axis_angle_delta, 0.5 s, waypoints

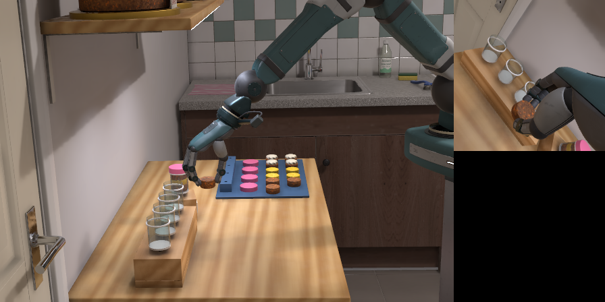R 667 -140 173, 0 -1 -100, 97 -24 0, 30, tips 16 24 124, 21 69 125, 4 69 125. Base. Camera 1238 1236 643, -40 -88 -26, -91 42 -3

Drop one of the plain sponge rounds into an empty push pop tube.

position: 12.5 8.1 0.9; rotation: 0.00 -0.04 1.00 8.0; gripper: 1.5; thumb: 0.0 0.5 -0.1; index: 0.0 -0.3 -0.1; middle: 0.0 -0.2 -0.1
base: 0.0 0.0 0.0
